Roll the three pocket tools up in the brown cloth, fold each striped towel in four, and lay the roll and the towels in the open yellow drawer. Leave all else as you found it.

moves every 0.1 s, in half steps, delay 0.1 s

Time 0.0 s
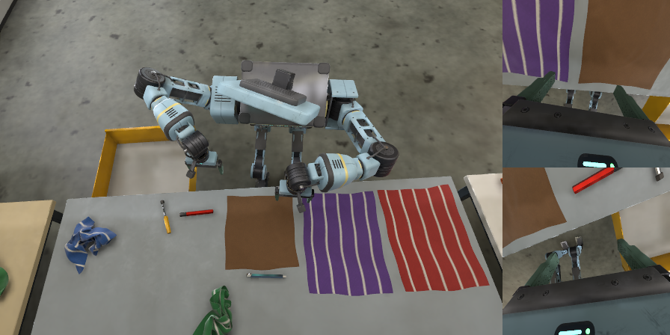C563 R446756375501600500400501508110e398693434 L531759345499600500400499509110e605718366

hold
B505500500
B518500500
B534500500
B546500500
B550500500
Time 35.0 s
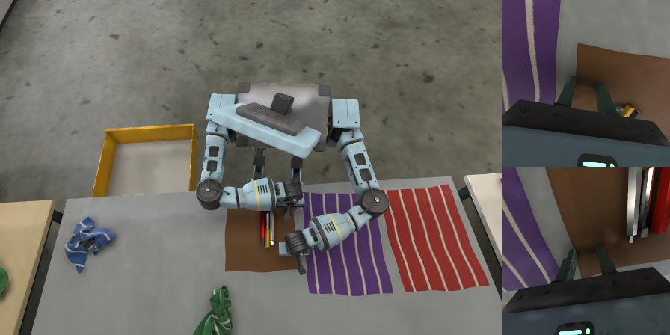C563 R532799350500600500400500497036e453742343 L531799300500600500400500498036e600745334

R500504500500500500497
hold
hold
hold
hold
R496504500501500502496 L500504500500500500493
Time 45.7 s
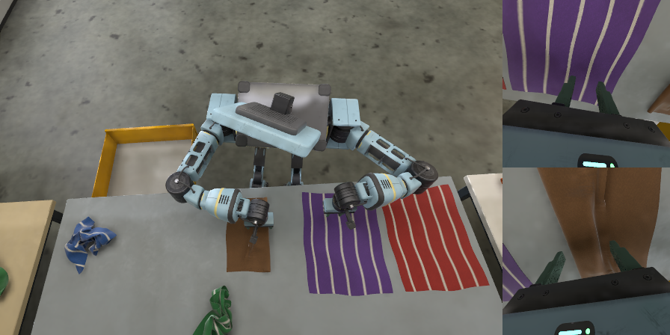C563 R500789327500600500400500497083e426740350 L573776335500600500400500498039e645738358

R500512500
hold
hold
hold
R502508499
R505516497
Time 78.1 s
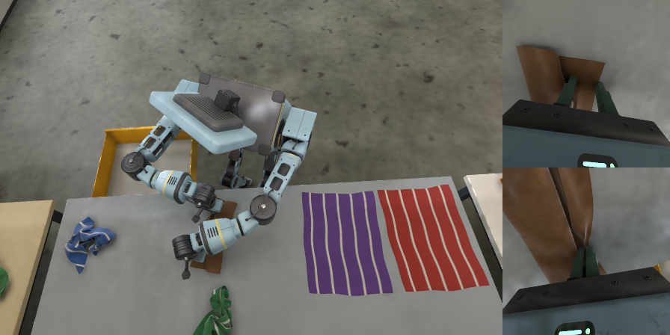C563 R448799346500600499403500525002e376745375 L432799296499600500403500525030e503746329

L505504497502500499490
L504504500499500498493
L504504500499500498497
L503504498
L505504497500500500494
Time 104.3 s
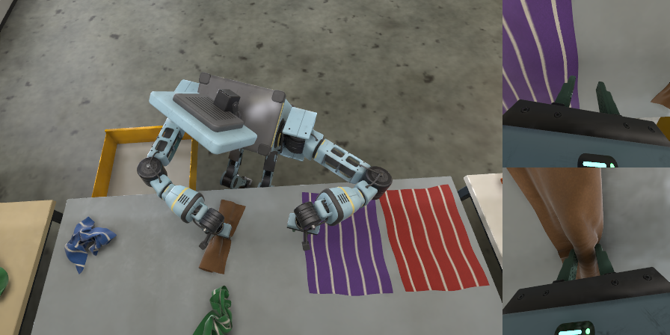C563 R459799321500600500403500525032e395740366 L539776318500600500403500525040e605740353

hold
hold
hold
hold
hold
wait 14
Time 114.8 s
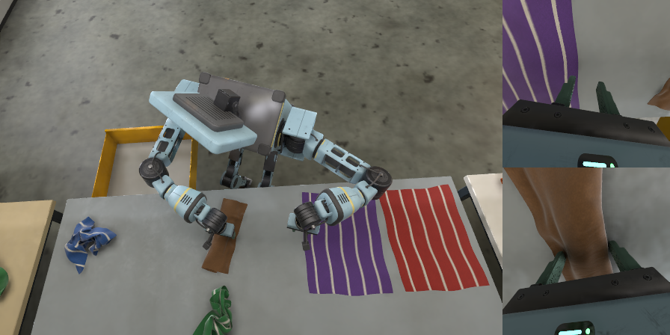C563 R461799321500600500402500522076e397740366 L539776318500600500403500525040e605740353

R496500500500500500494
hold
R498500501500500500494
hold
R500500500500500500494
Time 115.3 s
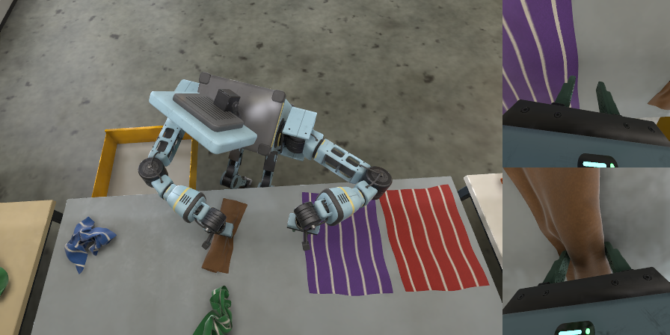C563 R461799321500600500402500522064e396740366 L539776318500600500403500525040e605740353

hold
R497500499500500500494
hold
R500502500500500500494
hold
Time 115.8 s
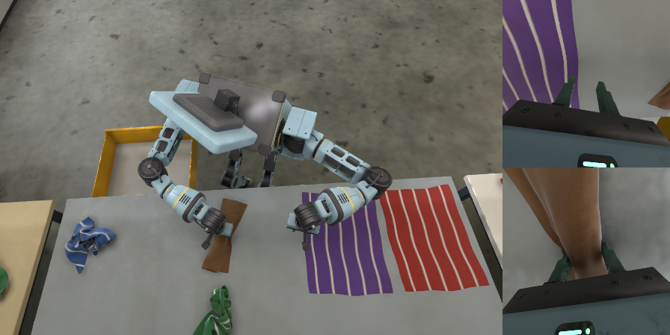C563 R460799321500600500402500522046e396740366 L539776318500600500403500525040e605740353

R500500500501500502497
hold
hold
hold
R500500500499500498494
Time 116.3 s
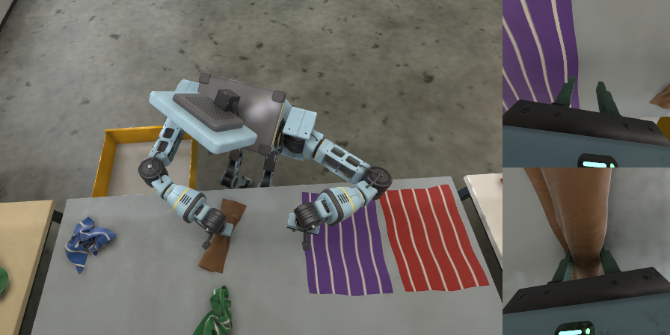C563 R460799321500600500402500522043e396740366 L539776318500600500403500525040e605740353

hold
R498500501500500500497
hold
hold
hold
R500500500500500500494
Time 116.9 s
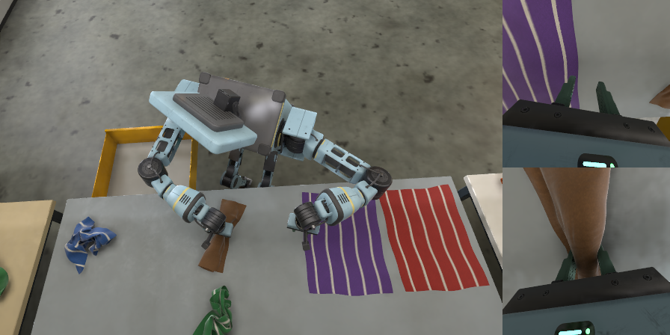C563 R460799322500600500402500522035e396740366 L539776318500600500403500525040e605740353

hold
R500502500500500500496
hold
R500502500500500500494
hold
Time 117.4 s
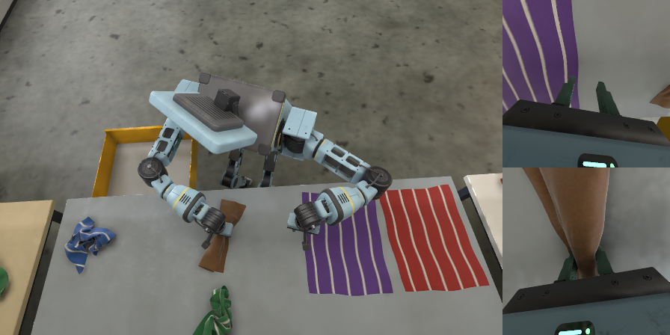C563 R461799321500600500402501522029e396740366 L539776318500600500403500525040e605740353

hold
hold
hold
hold
hold
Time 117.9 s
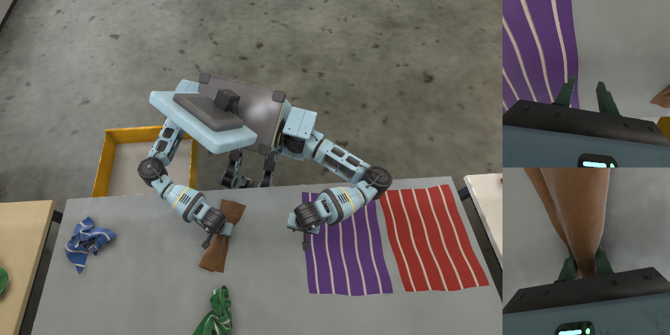C563 R461799321501600500402501522029e396740366 L539776318500600500403500525040e605740353

hold
hold
hold
hold
hold
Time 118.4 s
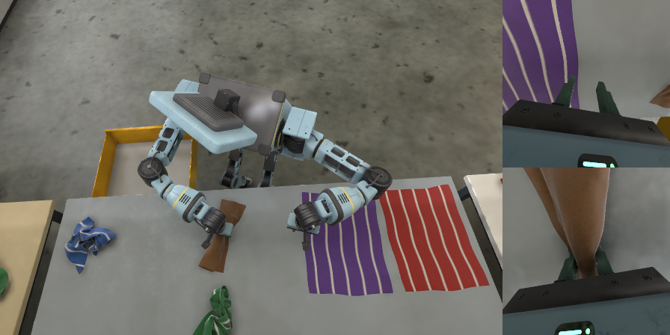C563 R461799321501600500402501522029e396740366 L539776318500600500403500525040e605740353

hold
hold
hold
hold
hold
hold
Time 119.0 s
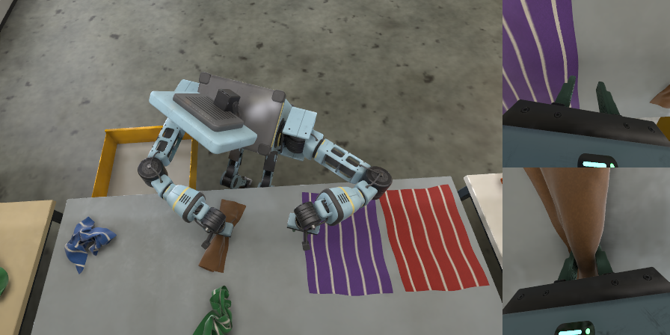C563 R461799321501600500402501522029e396740366 L539776318500600500403500525040e605740353

hold
hold
R497500499
R497494499
R500486500
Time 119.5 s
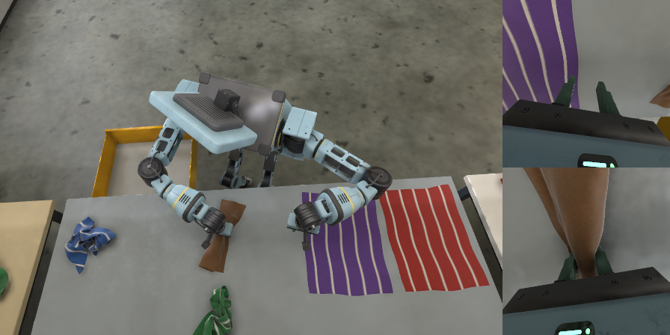C563 R460798321500600500402500522029e396740366 L539776318500600500403500525040e605740353

R501480502500500500494
R500476500
R500474500500500500494
R502472499
R502472499500500500494
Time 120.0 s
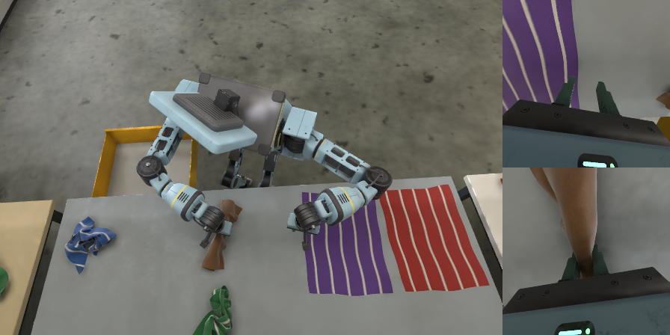C563 R460792321500600500402500522020e396737366 L538776318500600500403500525040e605740353

R500474500
R500478500
R500482500
R500486500
R500492500
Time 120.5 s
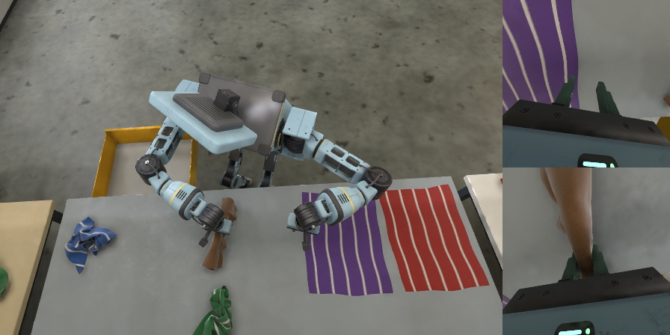C563 R460787321500600500402500522020e396734366 L539776318500600500403500525040e605740353

hold
hold
hold
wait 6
R474480500
R448464500e462478514
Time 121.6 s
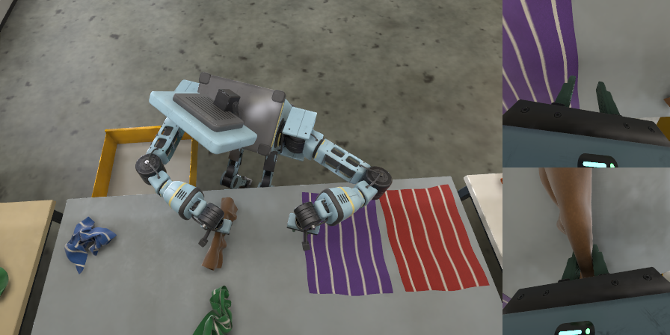C563 R460786322500600500402500521020e395733367 L539776318500600500403500525040e605740353

R430464501e448478523
R424476503500498500500e444488523
R423486501e445496525
R422500504503498501500e446504527 Le500502500
R423490501500496500500e450496529
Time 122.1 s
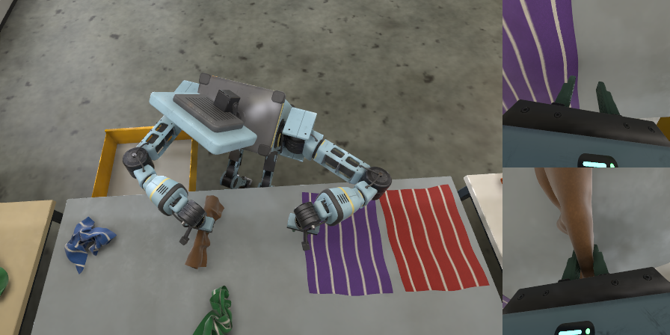C563 R441780322500600500402500521020e380731373 L539776318500600500403500525040e605740353

R421498505e447498533
R421500505500498500500
R419498503500498500500
R418498504501496502500
R418498504
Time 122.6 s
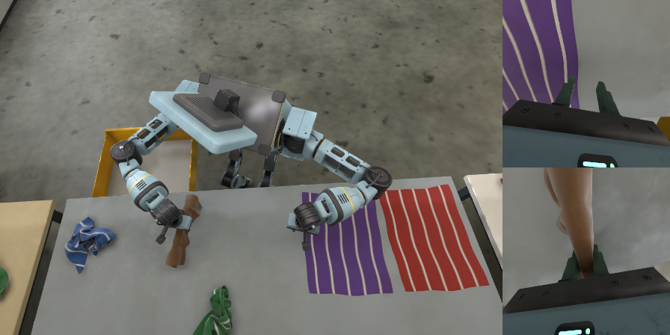C563 R419779322500600500402500518020e367732382 L539776318500600500403500525040e605740353

R419498503500498500500
R419500503500498500500
R419500503500498500500e467496535
R421498505498496501500
R422496504
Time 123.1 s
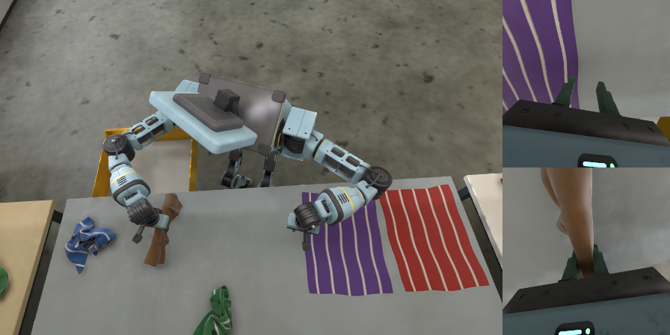C563 R397779323500600500401500515020e358732391 L538776318500600500403500525040e605739353

R423502506501498502500
R422500504
R419500503500498504500
R413500505500498507500
R410500507500500507500
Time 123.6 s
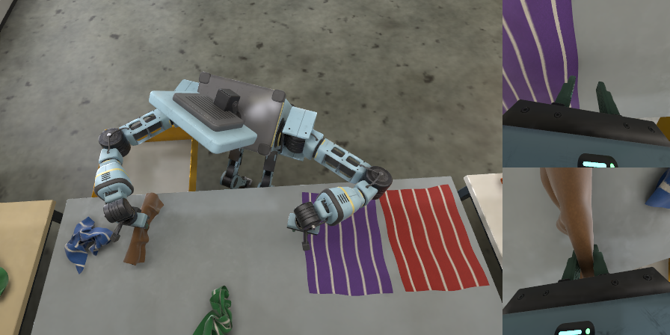C563 R376780323498600500401498513020e352734398 L538776318500600500403500525040e605739353

R413502505501500506500e488494519
R421502505503500508500
R434502504501500509500
R450504503500500507500
R472510501502500511500
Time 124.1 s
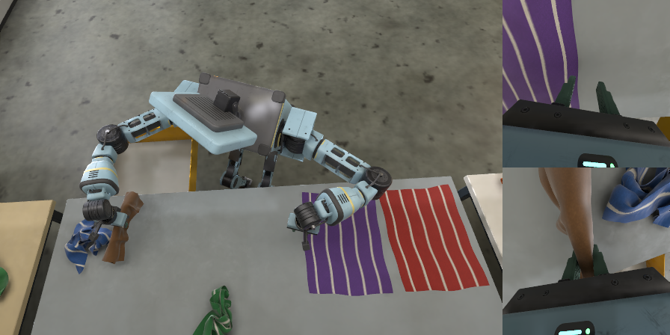C563 R355780324492600501401492513020e350734401 L538776318500600500403500525040e605740353

R494512499502500515500
R512520497503500519500
R521530496503500519500
R526532496503500519500
R528530496503500519500
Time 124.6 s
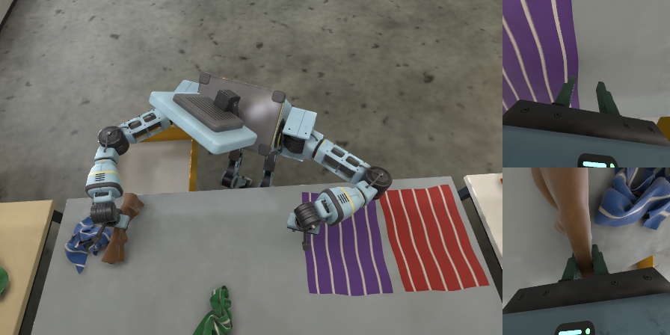C563 R355786324477597503404477513020e352735398 L539776318500600500403500525040e605740353

R528526496502500518500
R530522495502500515500
R530518495502500515500e518500477
R531518497502500515500e520496476
R530514495501500513500
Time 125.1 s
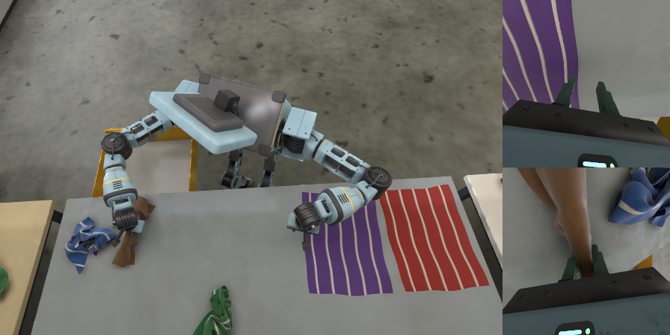C563 R363793323462592505409461512020e357736392 L538776318500600500403500525040e605740353

R530512495501500509500
R530510495
R528510496
R524508497
R519506497
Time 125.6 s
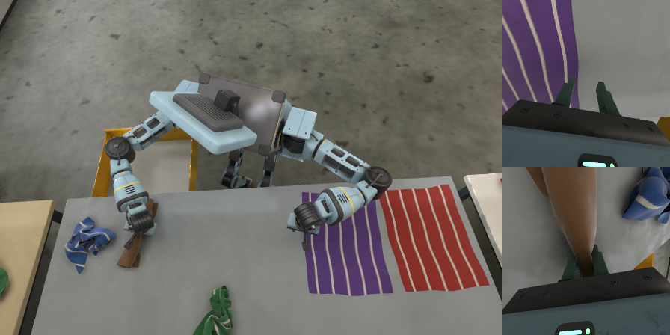C563 R371796322457590505411456512020e360737388 L538776318500600500403500525040e605740353

R511504498
R504502500
hold
hold
R500500500
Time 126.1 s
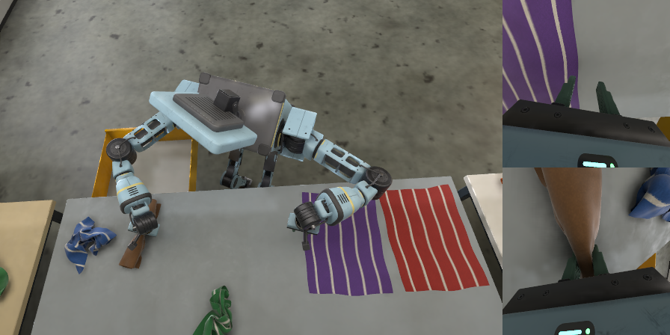C563 R373797321457590505411456512020e361737387 L539776318500600500403500525040e605740353

R502500499500500496500
R506500499500500488500
R511502498498500485510
R515502498497500483500
R515500498497500481524
R513500499497500481500
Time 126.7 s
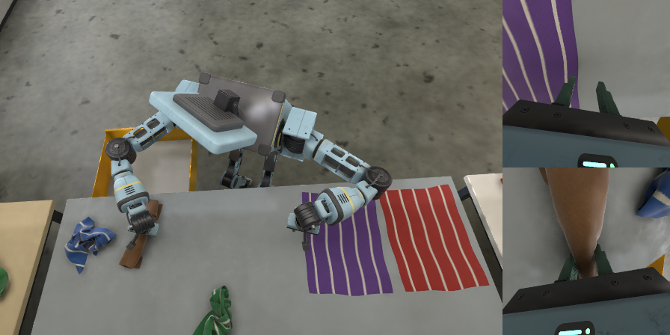C563 R376797321467594504406467513037e359739389 L539776318500600500403500525040e605740353

R513502499497500483510
R515504498497500483500
R514504496498500482509
R512506497498500482500
R511506498497500483508
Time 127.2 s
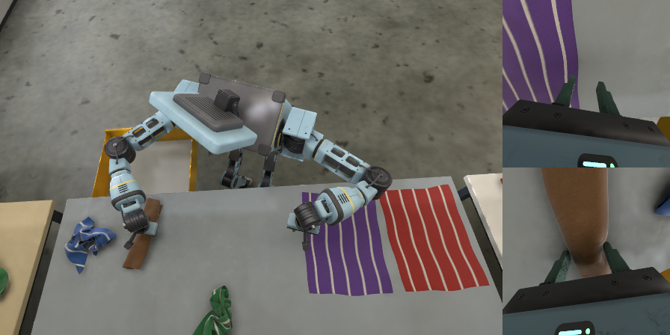C563 R379797320484599502402484513064e357741391 L539776318500600500403500525040e605740353

R509504499497500483500
R507498500498500485508e492500510
R503492501500500488500
R500484500499500491508
R499478498499500494500
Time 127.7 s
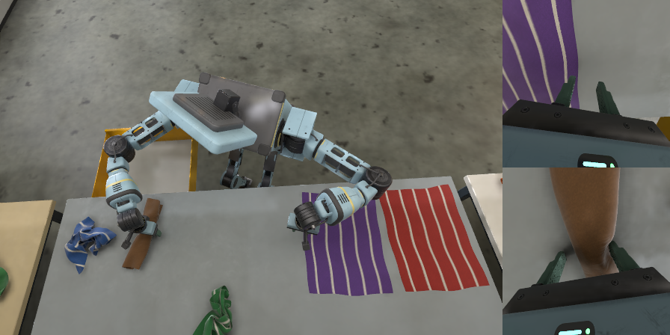C563 R381797320497600501401497513086e355741393 L539776318500600500403500525040e605740353

R500468500499500494500
R500456500
R500448500
R502442499
R500440500e505466497
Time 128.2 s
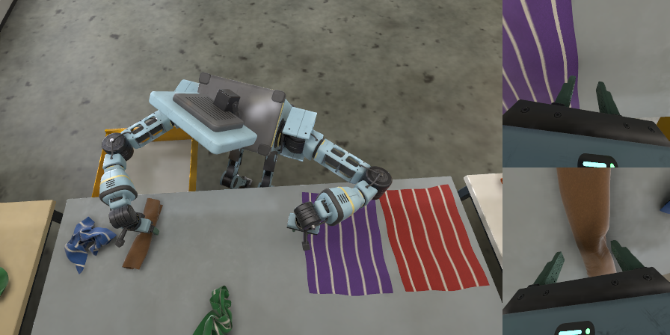C563 R381786320500600500401500513088e355737394 L539776318500600500403500525040e605740353

R500446500
R500462500
R500482500
hold
hold
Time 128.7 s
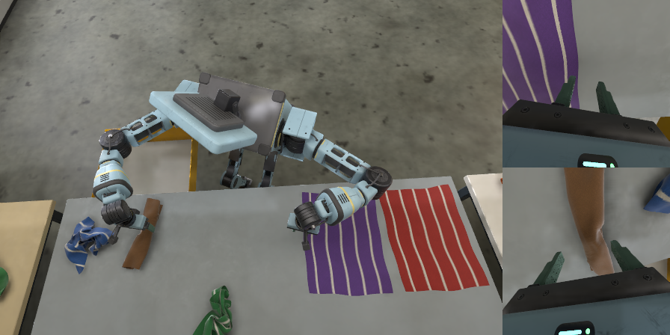C563 R381776320500600500401500513088e356732394 L539776318500600500403500525040e605740353

R481500500500502500494
R460500499500502500487
R436498500500502500500
R422498499500504500494
R412496499
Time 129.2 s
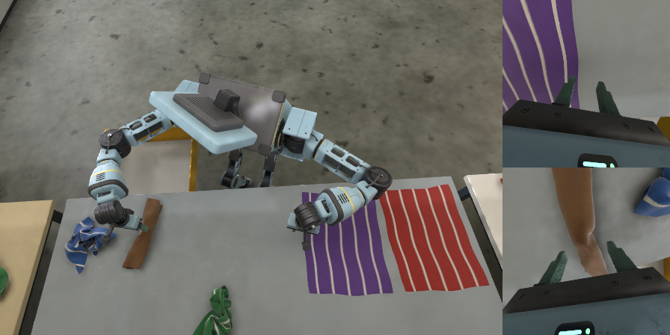C563 R371775320500600500401500515069e354733396 L538776318500600500403500525040e605740353

R409496498500502500494
R412496499500502500500e499492503
R417498500499504503493
R432496500
R451498500
